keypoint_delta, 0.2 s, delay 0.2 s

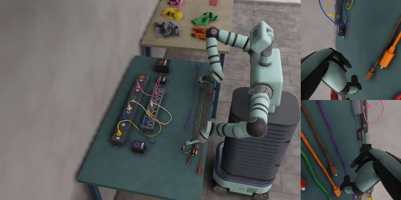R 300 1368 1587, 12 82 56, -97 -3 26, 12, tips 14 22 91, 15 57 92, 6 36 62. L 143 1366 966, -16 82 -55, 97 3 -23, 11, tips 14 -23 90, 15 -56 91, 5 -37 62. Base. Camera 2275, -4 69 72, 100 5 0

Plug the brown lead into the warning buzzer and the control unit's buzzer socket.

R496501495497498502506499500t500499500i500501500m500500500 L496504495501500501501500501t500500500i500500500m500500500 B501500500
